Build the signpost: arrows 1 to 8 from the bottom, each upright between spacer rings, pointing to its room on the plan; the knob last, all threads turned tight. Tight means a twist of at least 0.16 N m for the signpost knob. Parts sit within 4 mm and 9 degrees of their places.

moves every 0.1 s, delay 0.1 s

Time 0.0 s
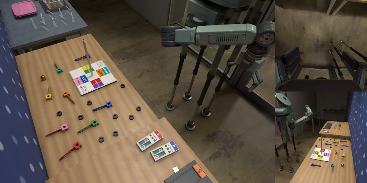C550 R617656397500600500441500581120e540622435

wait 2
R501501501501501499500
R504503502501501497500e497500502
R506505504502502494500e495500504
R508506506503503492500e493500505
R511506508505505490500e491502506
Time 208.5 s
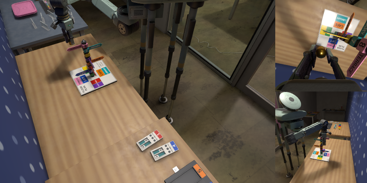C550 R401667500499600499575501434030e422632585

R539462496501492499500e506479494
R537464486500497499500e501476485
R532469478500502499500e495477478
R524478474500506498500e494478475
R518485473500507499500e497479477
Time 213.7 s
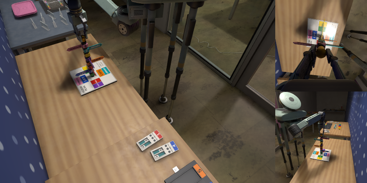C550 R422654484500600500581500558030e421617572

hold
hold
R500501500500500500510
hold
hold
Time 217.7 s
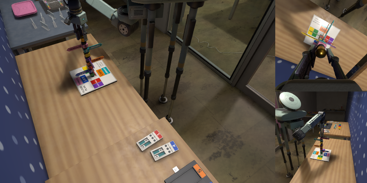C550 R421654484500600500585500447031e412627568

hold
hold
hold
R500500500500500500490
R500500500500512500500e506492505
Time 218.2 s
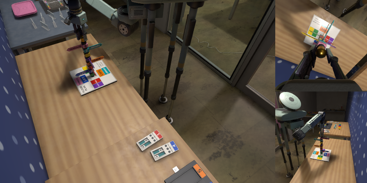C550 R421654484500600500585500447030e412627568

R500500500500533500500e516479510
R500500500500550500500
R500500500500556500500e516481508
R500500500500557500500e506493503
R500500500500558500500e501499501
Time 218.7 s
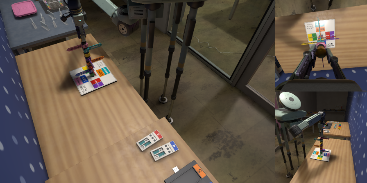C550 R421654484500600500532500405030e419619571

R500500500500558500500e499501500
R500500500500557500500e501499500
R500500500500556500500e500500500
R500500500500557500500e502498501
R500500500500557500500e501499500
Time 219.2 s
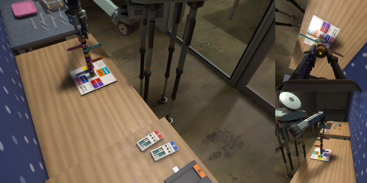C550 R421655484500600500436500423030e419618571

R500500500500557500500e500500500
R500500500500557500500e500500500
R500500500500557500500e499501499
R500500500500558500500e500500500
R500500500500558500500e499501500
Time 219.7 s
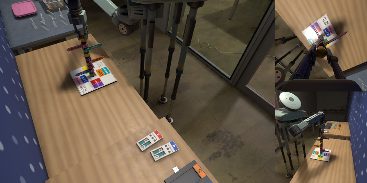C550 R421655485500600500402500522030e419618571

R500500500500558500500e502497501
R500500500500557500500e501498500
R500500500500557500500e499501499
R500500500500557500500e498503499
R500500500500558500500e499501500
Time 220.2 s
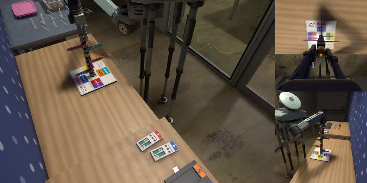C550 R421655485500600500457500590030e420618572

R500500500500558500500e499501499
R500500500500558500500e501499500
R500500500500558500500e500501500
R500500500500556500500e503496501
R500500500500556500500e509490503
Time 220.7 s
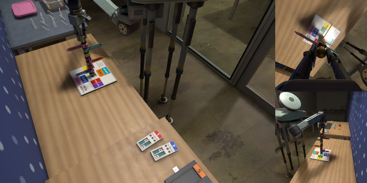C550 R422655484500600500554500584030e420618571

R500500500500545500500e506493503
R500500500500524500500
hold
R500500500500501500500
hold
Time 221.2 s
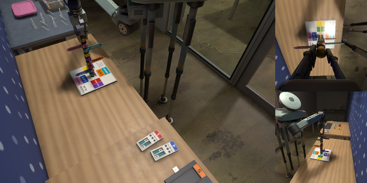C550 R422655484500600500588500547030e422616572

R500500500500500500510
hold
hold
hold
R500500500500488500500
